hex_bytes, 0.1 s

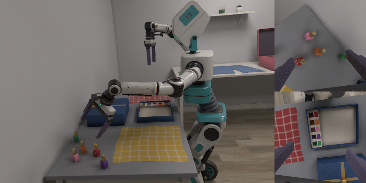R 89 263 1588, 0 100 0, -32 0 -95, 128. L -278 473 984, -58 81 13, -62 -53 58, 128. Base. Camera 648, -2 29 96, 100 8 0

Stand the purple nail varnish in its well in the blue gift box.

8008008008008008000008467517EB8EF827824000800800800
